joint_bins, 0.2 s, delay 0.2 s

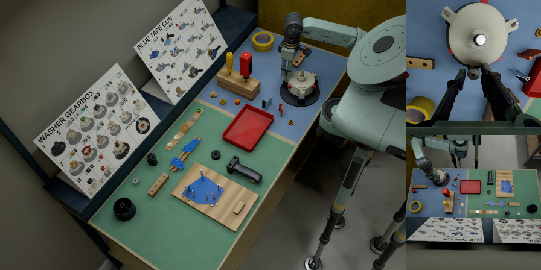R joints 97 103 -62 118 -64 107 -159, 530 -214 103, 1 0 -100, -13 99 0, 32. Torso joints 571. Base. Camera 40 950 1343, 40 -45 -80, -82 -56 -10

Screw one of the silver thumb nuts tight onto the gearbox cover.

135 143 120 128 136 114 206 36 128 128 128 128
